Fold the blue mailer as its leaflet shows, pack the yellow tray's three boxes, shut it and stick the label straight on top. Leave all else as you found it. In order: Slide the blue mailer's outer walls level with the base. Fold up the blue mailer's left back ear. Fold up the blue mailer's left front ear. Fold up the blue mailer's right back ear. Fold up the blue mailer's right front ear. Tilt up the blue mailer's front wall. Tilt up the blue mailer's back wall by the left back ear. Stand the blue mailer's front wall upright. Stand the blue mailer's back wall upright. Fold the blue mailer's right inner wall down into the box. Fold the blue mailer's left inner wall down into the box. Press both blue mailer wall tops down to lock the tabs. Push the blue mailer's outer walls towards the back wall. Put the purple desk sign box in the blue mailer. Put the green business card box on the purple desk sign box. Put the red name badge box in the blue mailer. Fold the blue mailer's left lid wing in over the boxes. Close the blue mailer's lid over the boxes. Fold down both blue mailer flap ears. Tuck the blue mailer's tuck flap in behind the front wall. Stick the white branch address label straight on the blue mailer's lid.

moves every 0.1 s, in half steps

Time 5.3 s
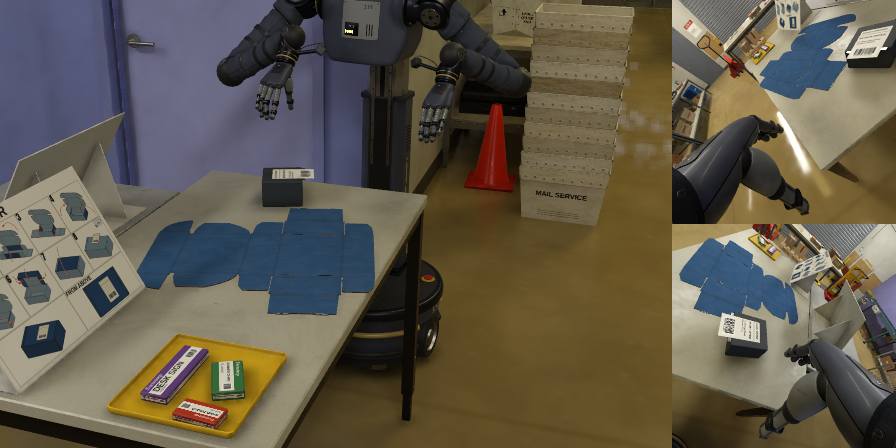C523 R460656817500600500456500410096t515488623i521606624m504606625r487607622l472604602e415643887 L566662786500600500544500590096t515512623i521394624m504394625r487393622l472396602e636642854

hold
B500500502
B500500506
B501500511
B502500517
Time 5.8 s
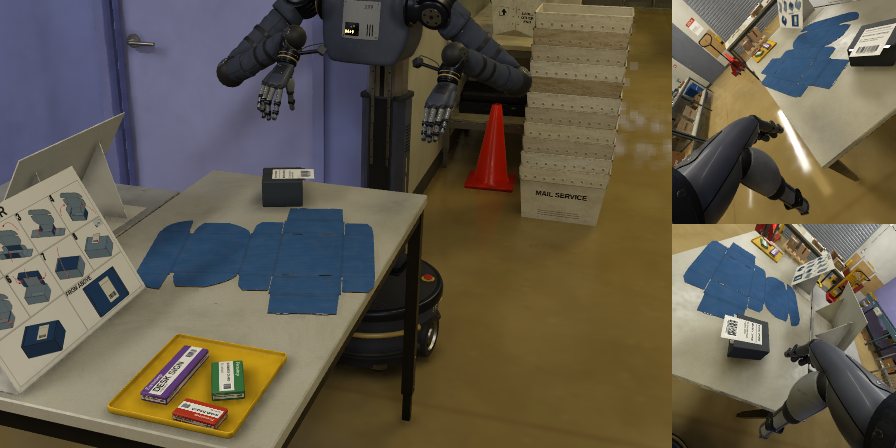C523 R462656815500600500458500409096t515488623i521606624m504606625r487607622l472604602e416643885 L568662786500600500542500591096t515512623i521394624m504394625r487393622l472396602e637642855

B502500523
R501500498 B502500529
L502500501 B502500535
B503500540
L502500501 B503500544
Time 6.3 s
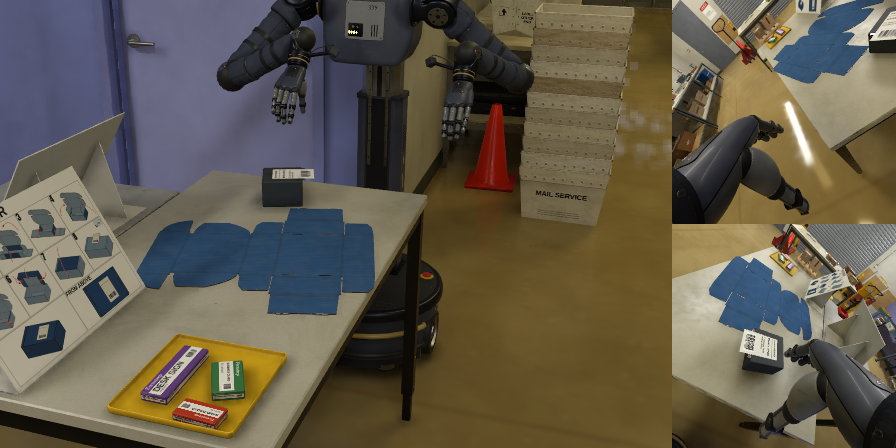C523 R471656807500600500468500405096t515488623i521606624m504606625r487607622l472604602e418643870 L580662790500600500532500595096t515512623i521394624m504394625r487393622l472396602e641642867

B504500549
B504500554
B504500558
B504500562
R502500501 L502500501 B505500566
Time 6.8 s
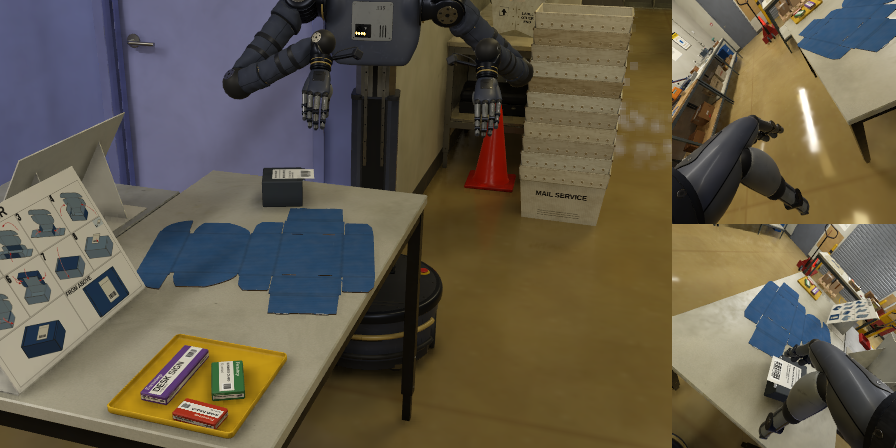C523 R494656793500600500491500400096t515488623i521606624m504606625r487607622l472604602e426643846 L604662802500600500509500600096t515512623i521394624m504394625r487393622l472396602e645642888

B506500570
B506500573
B506500576
B506500579
B506500581
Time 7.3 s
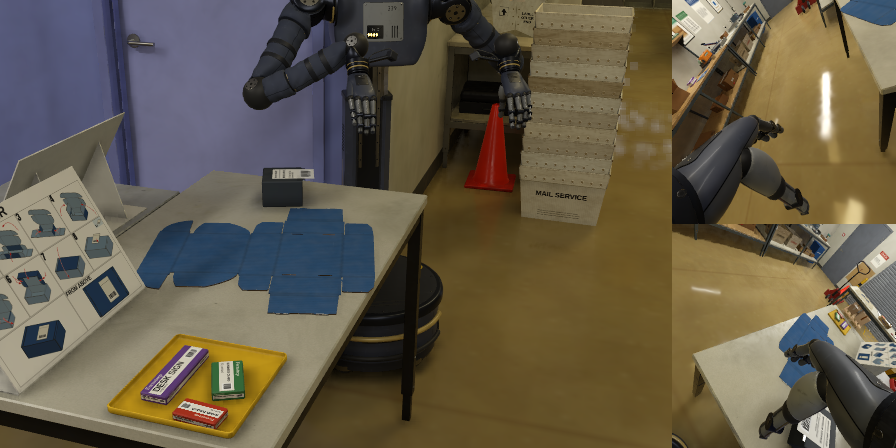C523 R525656784500600500519500402096t515488623i521606624m504606625r487607622l472604602e445643816 L628662824500600500481500598096t515512623i521394624m504394625r487393622l472396602e643642917

B506501583
B506501585
B506501586
B506501586
R502498501 B507501586
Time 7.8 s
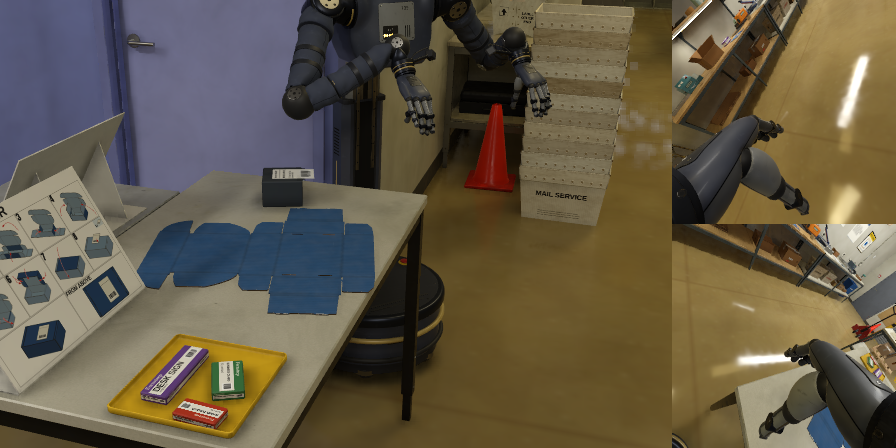C523 R561656785500600500549500413096t515488623i521606624m504606625r487607622l472604602e475643790 L647662855500600500451500587096t515512623i521394624m504394625r487393622l472396602e631642949

B507501586
R500500500 B507501586
B506501585
B506501584
B506501582
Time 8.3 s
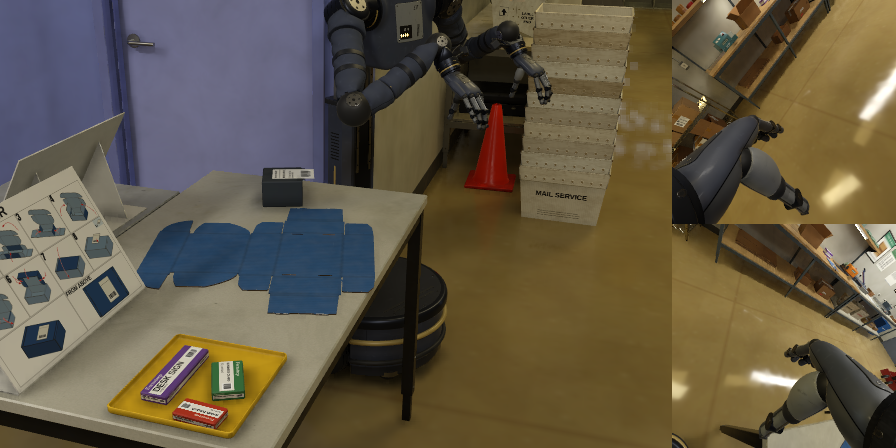C523 R595656797500600500574500433096t515488623i521606624m504606625r487607622l472604602e512643774 L654662891500600500426500567096t515512623i521394624m504394625r487393622l472396602e610642975

B506501580
B506501577
B505501575
B505501572
B505501568
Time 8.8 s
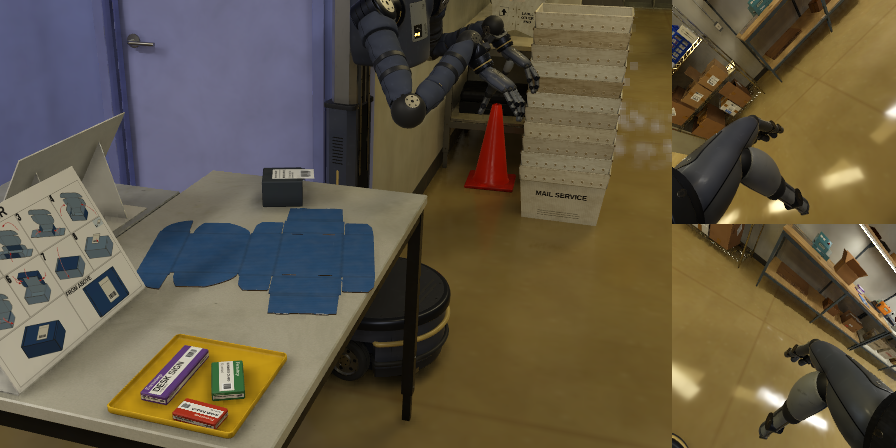C523 R621656817500600500590500457096t515488623i521606624m504606625r487607622l472604602e549643772 L651662923500600500410500543096t515512623i521394624m504394625r487393622l472396602e584642992

B505501564
B504501561
B504501557
R498500499 B504501552
B503500547
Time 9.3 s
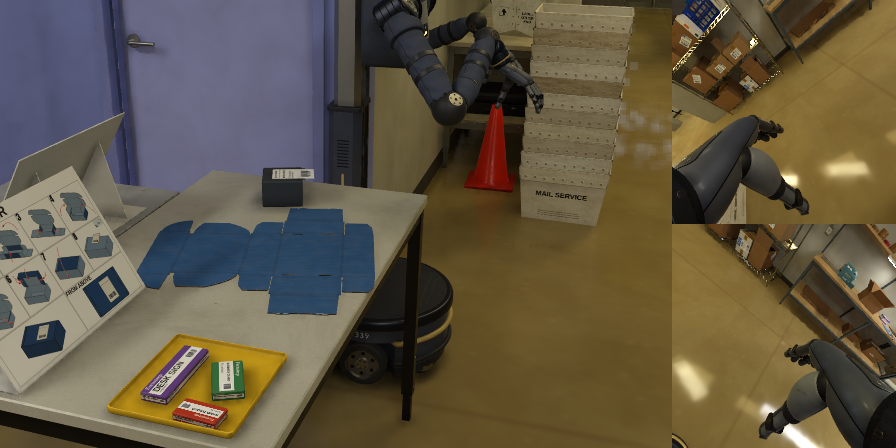C523 R636656836500600500597500477096t515488623i521606624m504606625r487607622l472604602e576643776 L643662947500600500403500523096t515512623i521394624m504394625r487393622l472396602e562642999

B503500542
B503500538
B502500533
L501500498 B501500527
B501500521
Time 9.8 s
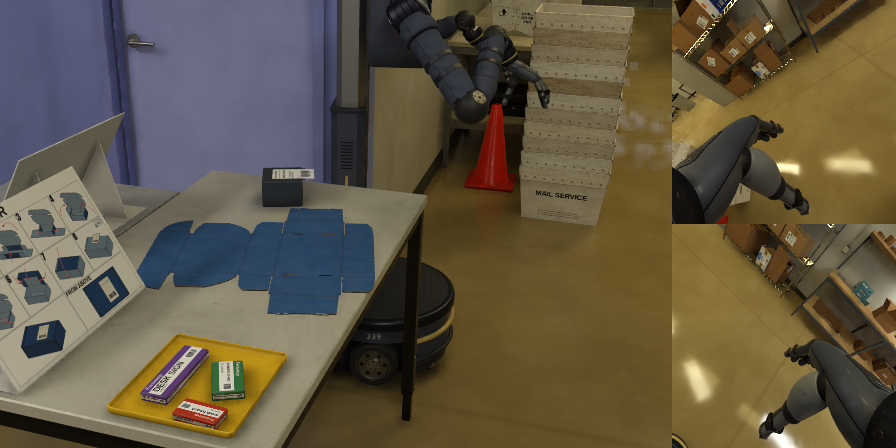C523 R643656849500600500599500490096t515488623i521606624m504606625r487607622l472604602e592643782 L636662959500600500401500510096t515512623i521394624m504394625r487393622l472396602e548642999

R499500497 B501500516
R499500497 L501498498 B501500510
hold
B502500499
B505500495
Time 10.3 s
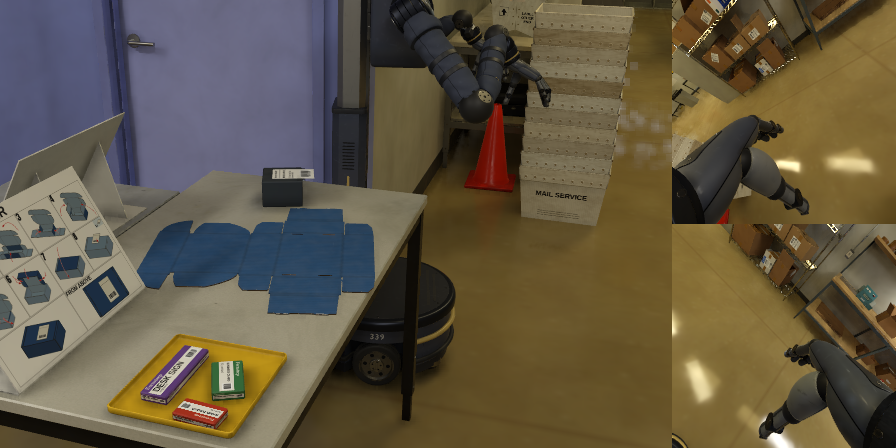C523 R645656851500600500600500492096t515488623i521606624m504606625r487607622l472604602e596643784 L635662961500600500400500508096t515512623i521394624m504394625r487393622l472396602e546642999

B509500490
B513500485
B517500480
B520500476
R501500498 L501500498 B524500472
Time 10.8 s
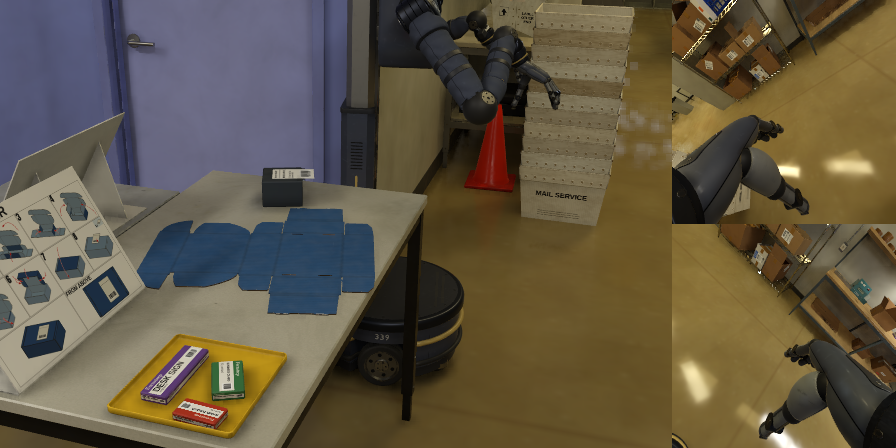C523 R651656843500600500599500486096t515488623i521606624m504606625r487607622l472604602e598643780 L648662954500600500401500514096t515512623i521394624m504394625r487393622l472396602e559642999

B528499468
R501500498 B532499464
B535499461
B539499458
L501500498 B542498453
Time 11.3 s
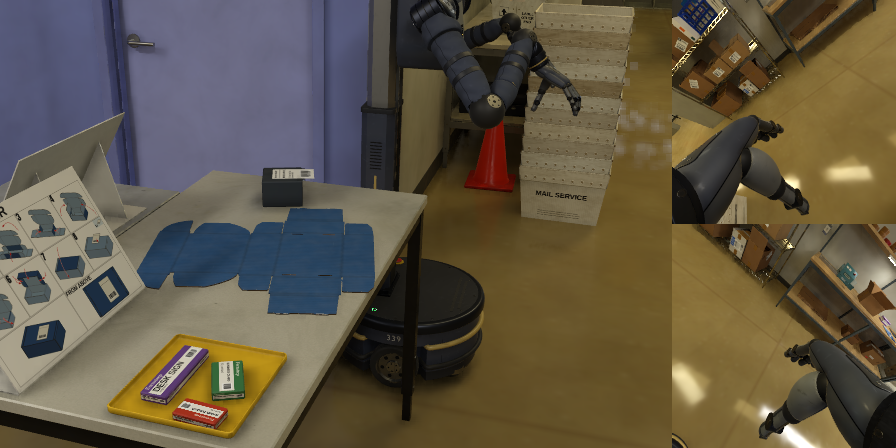C523 R661656828500600500597500474096t515488623i521606624m504606625r487607622l472604602e601643771 L672662938500600500403500526096t515512623i521394624m504394625r487393622l472396602e591642994

B545498449
B548497447
B552497444
B555497442
B557496440
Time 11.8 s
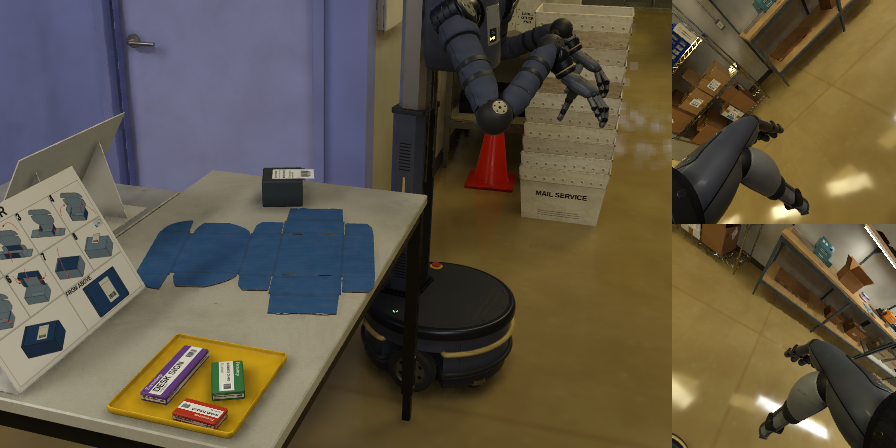C523 R675656797500600500588500453096t515488623i521606624m504606625r487607622l472604602e603643756 L709662902500600500412500547096t515512623i521394624m504394625r487393622l472396602e639642977

R499502497 B559496436
L499500497 B562496435
B564495434
B566495430
B568495430
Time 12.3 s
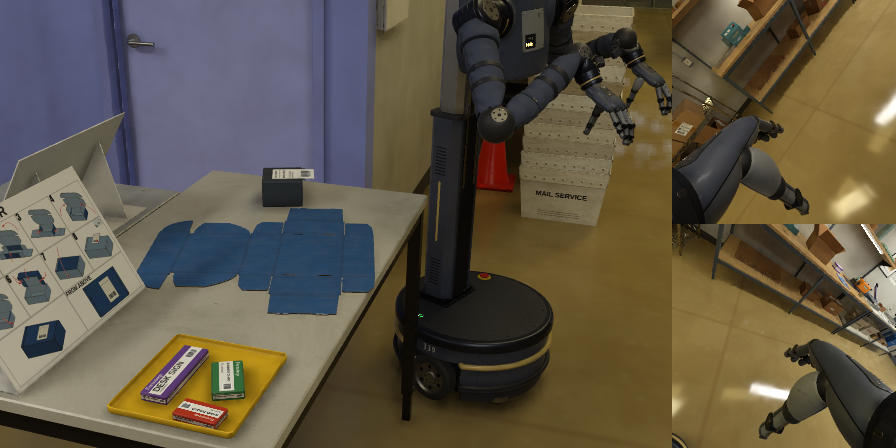C523 R681656759500600500574500432096t515488623i521606624m504606625r487607622l472604602e601643738 L742662851500600500427500568096t515512623i521394624m504394625r487393622l472396602e692642942

B570495429
B571495427
B572494425
B573494423
B575494423
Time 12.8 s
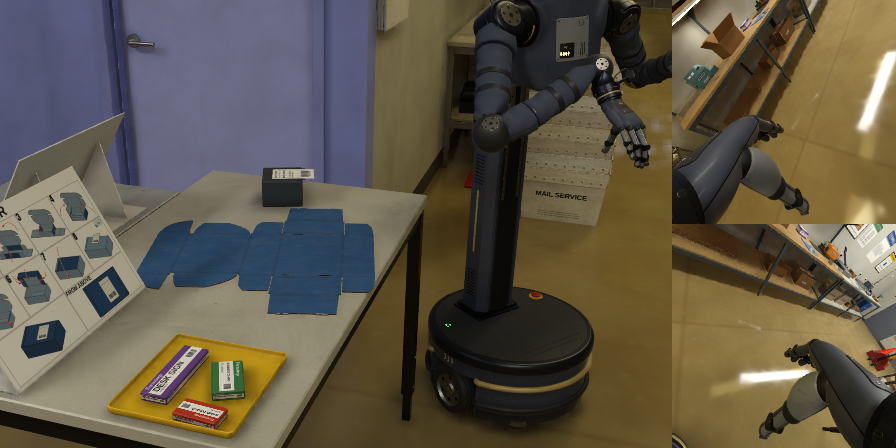C523 R677656715500600500551500414096t515488623i521606624m504606625r487607622l472604602e595643718 L762662786500600500449500586096t515512623i521394624m504394625r487393622l472396602e740642888

B575494424
B576494422
B576494421
B576494421
L497498498 B576494421
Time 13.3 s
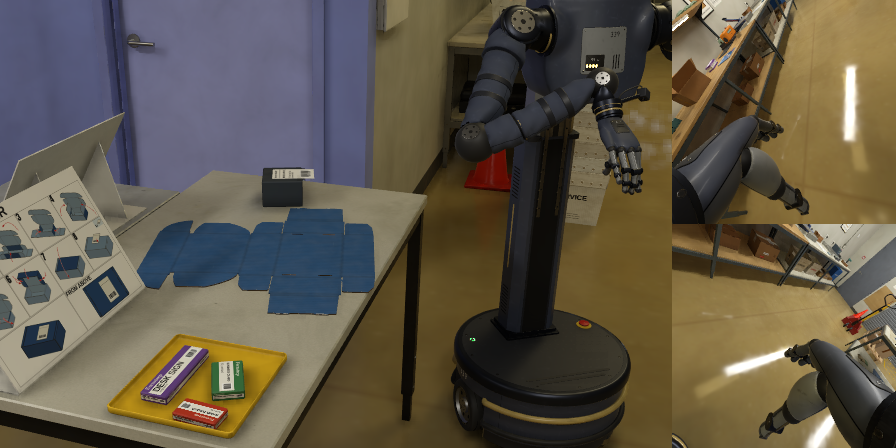C523 R662656676500600500526500403096t515488623i521606624m504606625r487607622l472604602e582643700 L763662722500600500474500597096t515512623i521394624m504394625r487393622l472396602e771642819

B576494422
B575494422
B574493422
B574493423
B573494427
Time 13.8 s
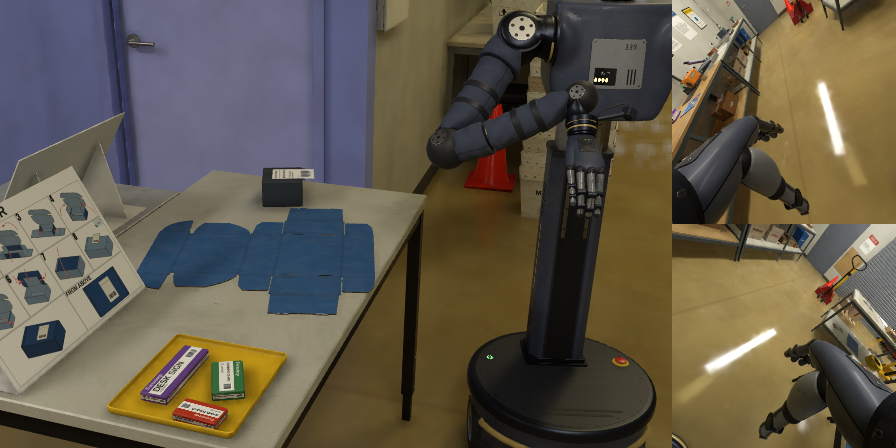C523 R633656640500600500495500400096t515488623i521606624m504606625r487607622l472604602e564643687 L743662653500600500505500600096t515512623i521394624m504394625r487393622l472396602e781642743

B571494430
B569494430
B568495432
B567495435
B565496437
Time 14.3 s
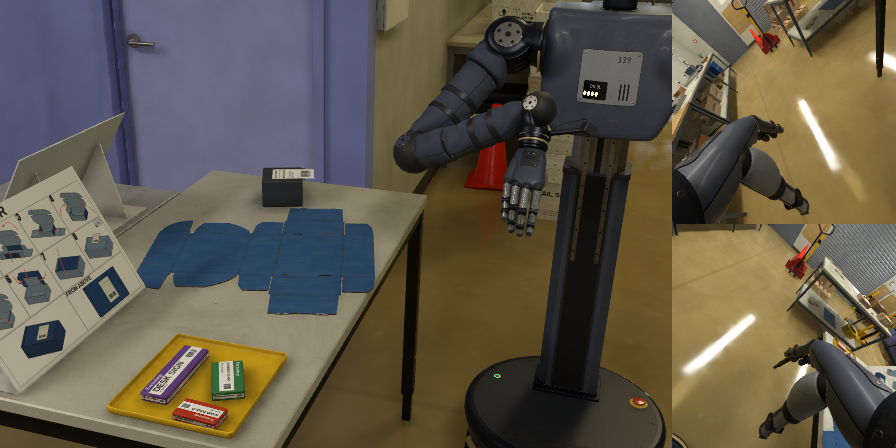C523 R594656614500600500465500406096t515488623i521606624m504606625r487607622l472604602e545643680 L703662593500600500535500594096t515512623i521394624m504394625r487393622l472396602e769642673

L499500502 B562496440
B559496442
B557497443
B555497448
B552497450
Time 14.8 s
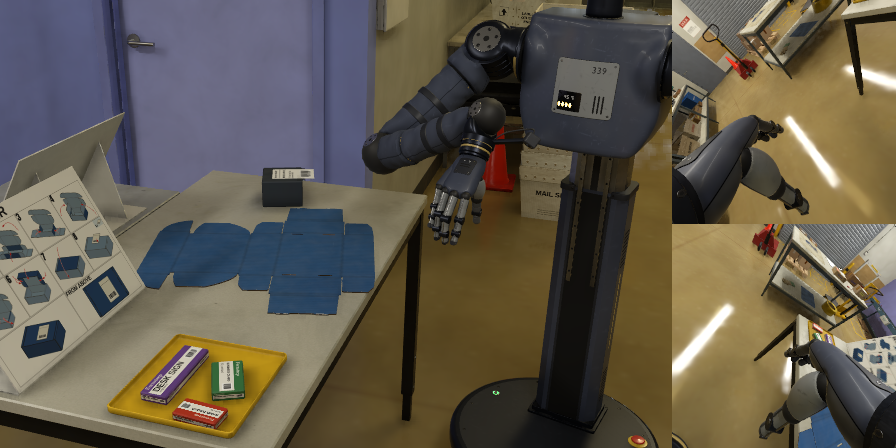C523 R561656602500600500444500417096t515488623i521606624m504606625r487607622l472604602e528643678 L661662557500600500556500583096t515512623i521394624m504394625r487393622l472396602e743642619

B549498452
B546498456
B543498459
L502498501 B540499462
R500498500 B536499466
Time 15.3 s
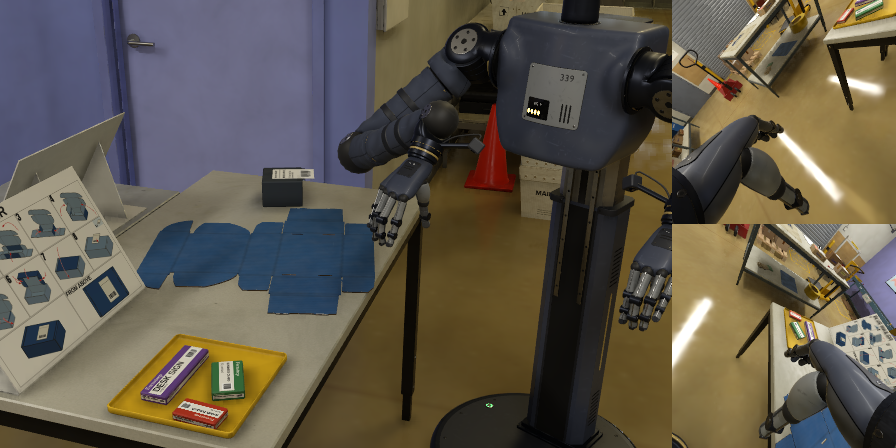C523 R534656599500600500431500428096t515488623i521606624m504606625r487607622l472604602e514643679 L625662537500600500569500572096t515512623i521394624m504394625r487393622l472396602e716642582

B533499468
B529499472
B526500477
B522500481
L503500502 B518500483
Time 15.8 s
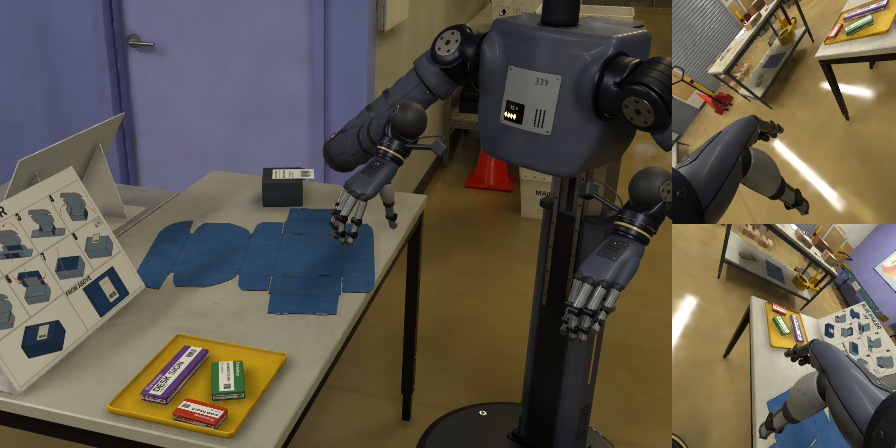C523 R518656599500600500424500435096t515488623i521606624m504606625r487607622l472604602e506643681 L602662527500600500576500565096t515512623i521394624m504394625r487393622l472396602e696642563

R503500499 B514500485
L503498502 B511500488
B507500491
hold
hold
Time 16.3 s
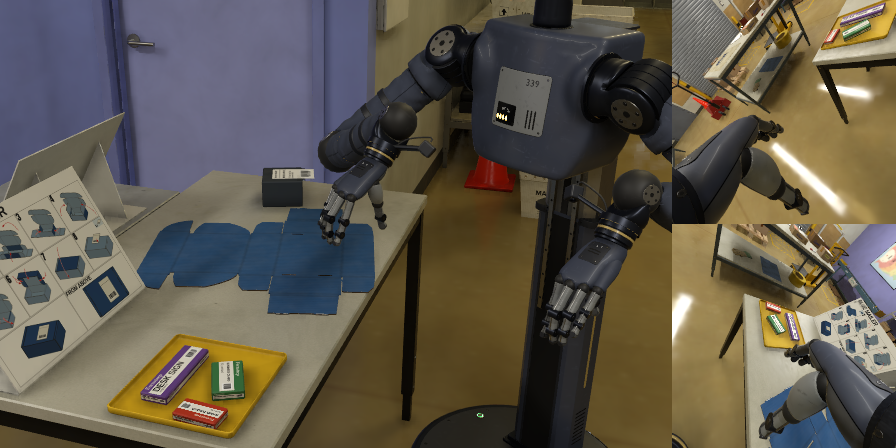C523 R513656599500600500422500437096t515488623i521606624m504606625r487607622l472604602e503643681 L596662525500600500578500563096t515512623i521394624m504394625r487393622l472396602e689642557

hold
hold
hold
hold
hold
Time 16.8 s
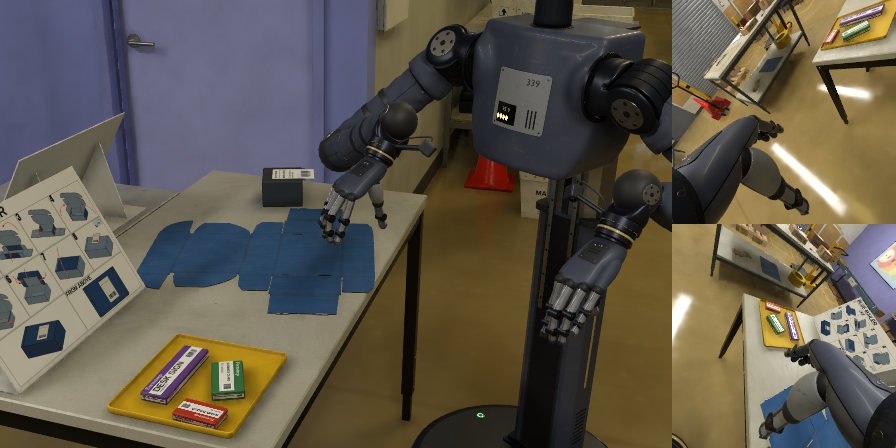C523 R513656599500600500422500438096t515488623i521606624m504606625r487607622l472604602e503643681 L596662526500600500578500562096t515512623i521394624m504394625r487393622l472396602e689642557

hold
hold
B500500496
B499500489
B498500478
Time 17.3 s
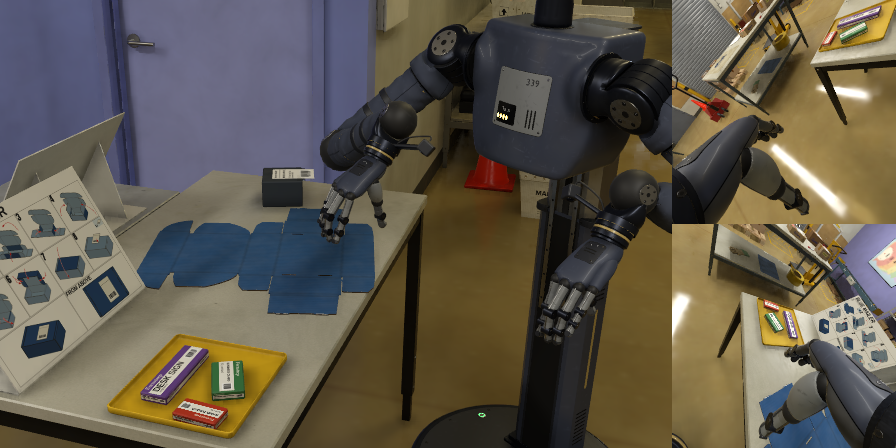C523 R513656601500600500421500439096t515488623i521606624m504606625r487607622l472604602e504643683 L594662526500600500579500561096t515512623i521394624m504394625r487393622l472396602e688642556

B498500468
L499498502 B497500459
R498500503 L497500501 B497500451
B496500443
L499500502 B495500436
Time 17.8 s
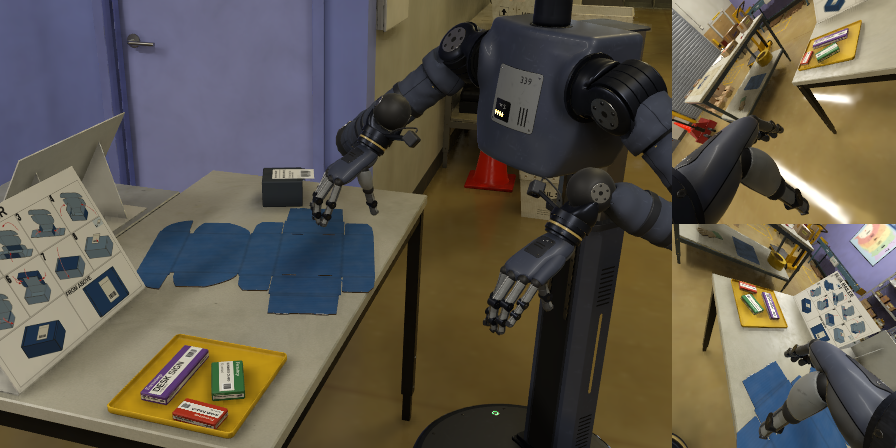C523 R508656618500600500412500452096t515488623i521606624m504606625r487607622l472604602e513643701 L577662531500600500588500548096t515512623i521394624m504394625r487393622l472396602e674642546

B495500431
B495500426
B494500422
B494500419
L499498502 B494500418
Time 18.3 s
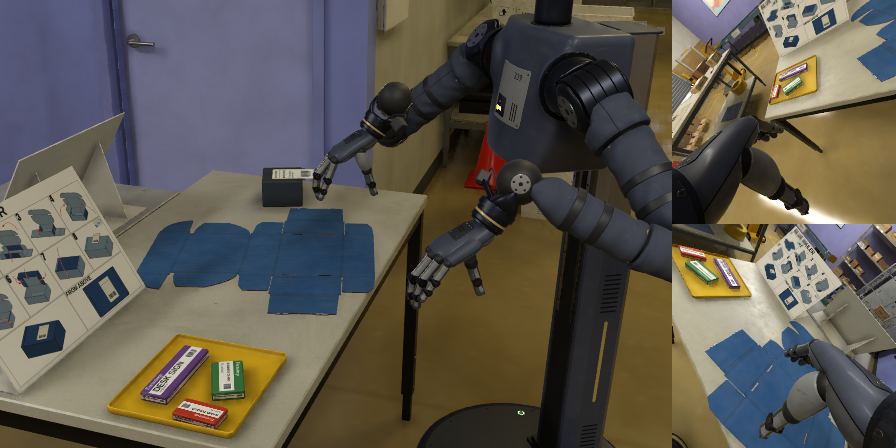C523 R508656654500600500402500481096t515488623i521606624m504606625r487607622l472604602e535643729 L547662550500600500598500519096t515512623i521394624m504394625r487393622l472396602e646642535

B494500418
L500500500 B494500419
B494500421
B494500425
B494500430
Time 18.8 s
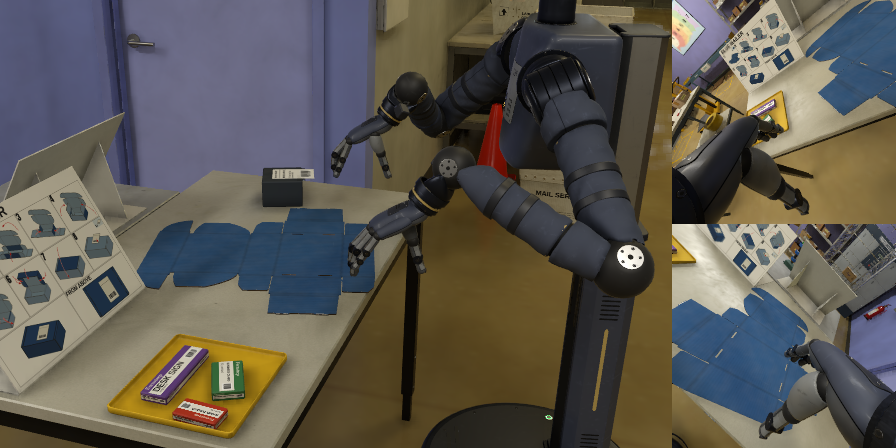C523 R516656682500600500400500508096t515488623i521606624m504606625r487607622l472604602e565643750 L526662572500600500600500492096t515512623i521394624m504394625r487393622l472396602e615642532

B495500436
B496500443
B496500451
L501500498 B497500460
B498500470
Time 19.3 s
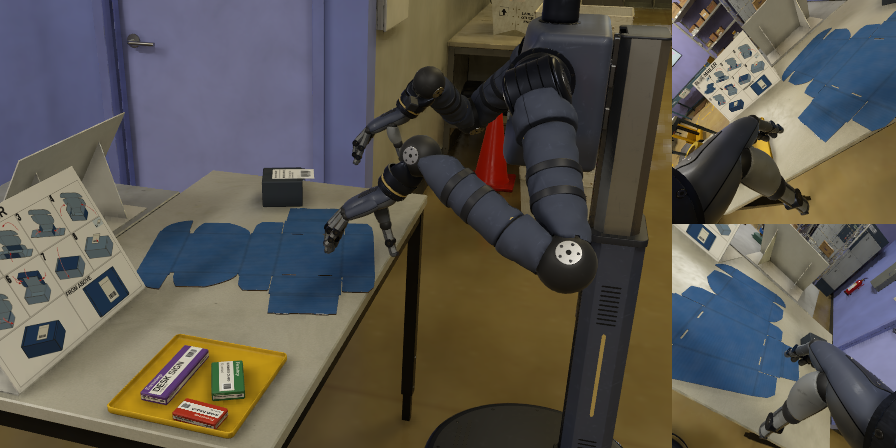C523 R528656704500600500404500529096t515488623i521606624m504606625r487607622l472604602e589643758 L515662594500600500596500471096t515512623i521394624m504394625r487393622l472396602e594642535

L501500498 B498500480
R498500499 B498500490
R498500496 L499500497
hold
hold
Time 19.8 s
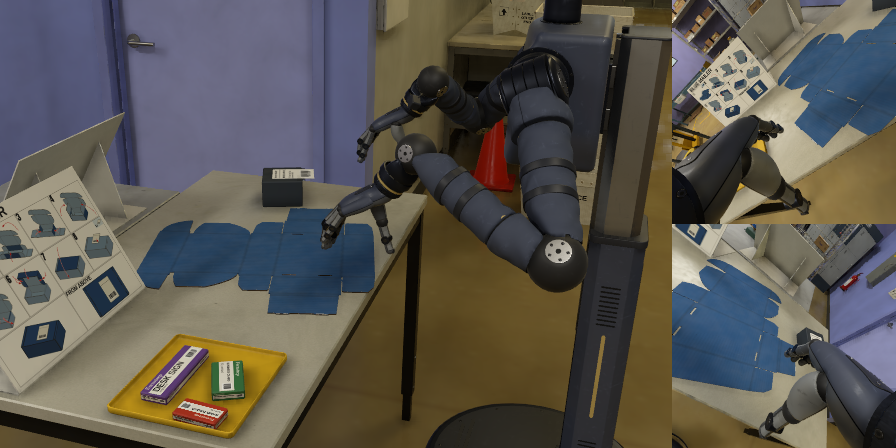C523 R530656706500600500405500531096t515488623i521606624m504606625r487607622l472604602e594643759 L514662596500600500595500469096t515512623i521394624m504394625r487393622l472396602e590642536

L500500500
hold
hold
R500504500 L500504500
R500516500e500516500 L500518500e500516500
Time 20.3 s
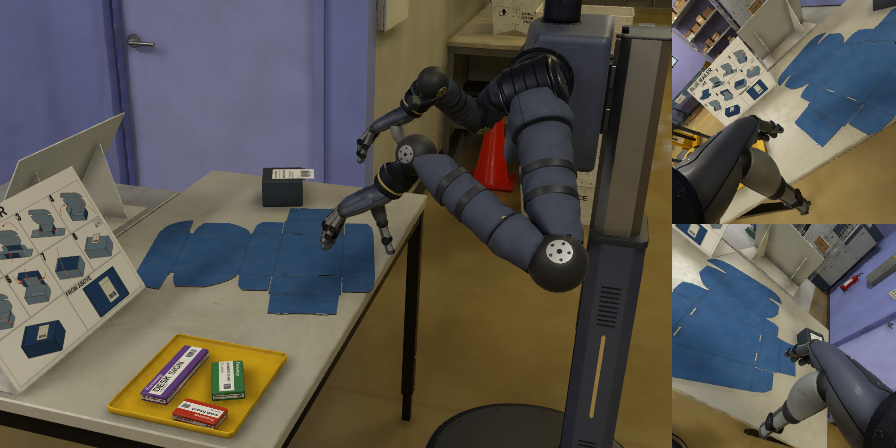C523 R530657706500600500405500531096t515488623i521606624m504606625r487607622l472604602e594643759 L514662596500600500595500469096t515512623i521394624m504394625r487393622l472396602e591642536

R500534500e500534500 L500534500e500534500
R500548500e503544499 L500546500e502544501
R500550500e504544500 L500550500e503544502
R500548500e504544500 L500548500e503544502
R500542500e500542500 L500542500e500542500
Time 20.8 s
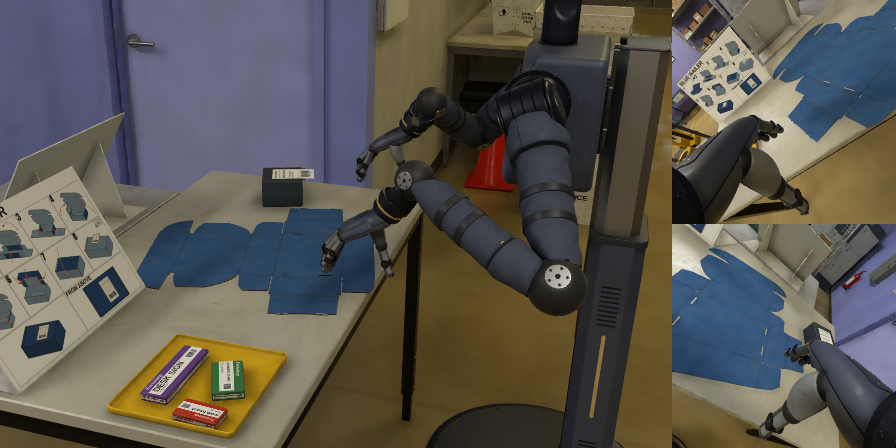C523 R530668705500600500405500531096t515488623i521606624m504606625r487607622l472604602e595654759 L514674596500600500595500469096t515512623i521394624m504394625r487393622l472396602e592653536

R502538501e499540502 L499538502e497540498
R502528501e493538500 L499528502e490538497
Re493522500 L500512500e492522498
hold
hold
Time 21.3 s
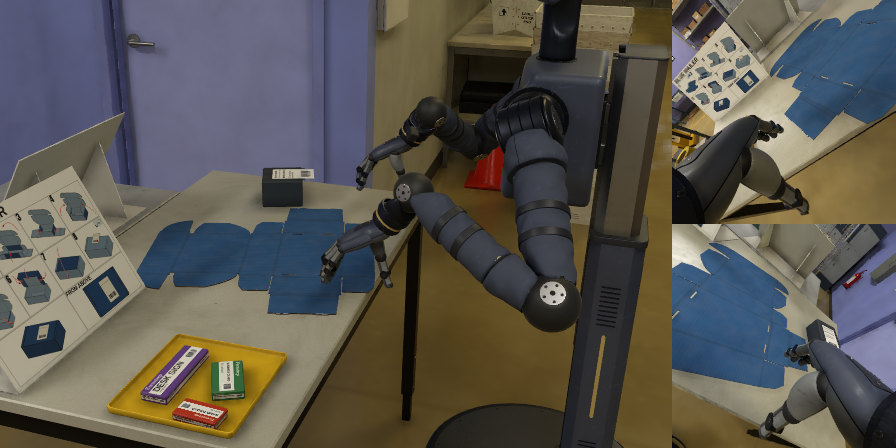C523 R530674706500600500405500531096t515488623i521606624m504606625r487607622l472604602e593661759 L514680596500600500595500469096t515512623i521394624m504394625r487393622l472396602e590660536

hold
hold
hold
Lt500503499i500496498m500498499
Lt500511495i500486493m500492496r500495498l500498499
Lt500518489i500481488m500485491r500489494l500493495
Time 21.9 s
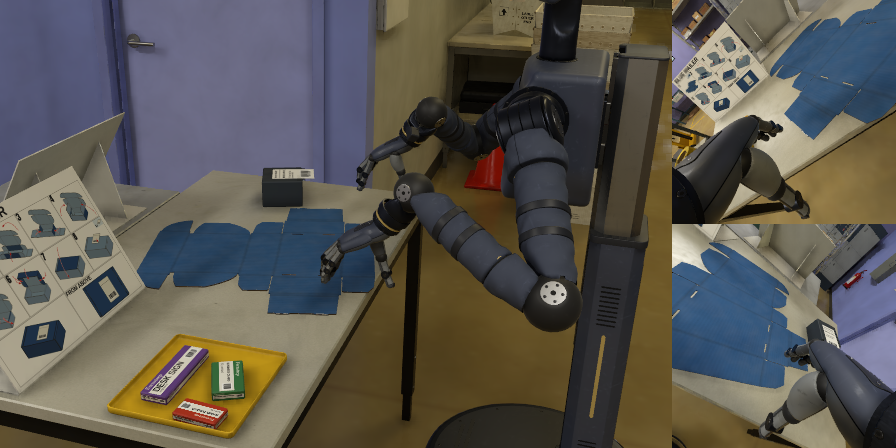C523 R530674706500600500405500531096t515488623i521606624m504606625r487607622l472604602e594661759 L514680596500600500595500469096t515518621i521389622m504389623r487391621l472395602e590660536

Lt504521485i500480486m500484489r500480487l498485488
Lt500514488i500486487m500484487r500484488l498483485
Lt501508493m500489491r500491492l498488488
Lt497503497i500496496r500494494
Lt499501499l499496495
